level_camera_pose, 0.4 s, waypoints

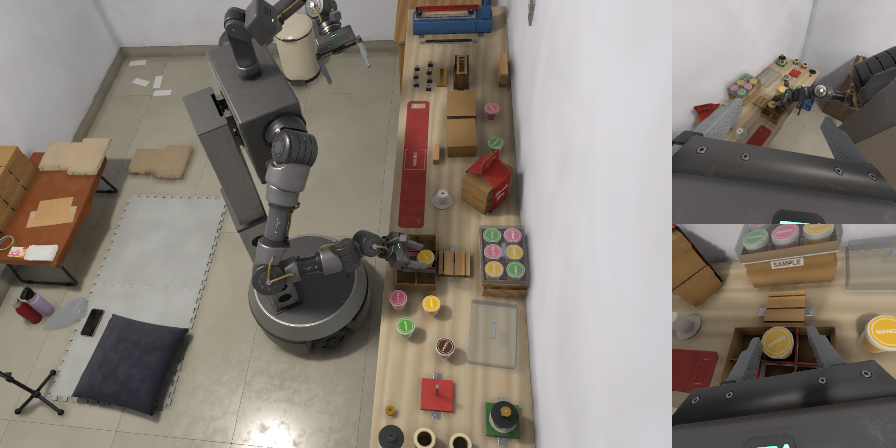R 72 1552 938, 78 62 10, 12 0 -99, 63. L -104 1083 1293, 32 50 -81, -95 11 -30, 110. Camera 2461, -11 81 57, 99 13 0
R518888484578562510512500401063 L474771573532550419405511470110

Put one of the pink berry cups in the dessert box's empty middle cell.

R501887466579562498497500400069
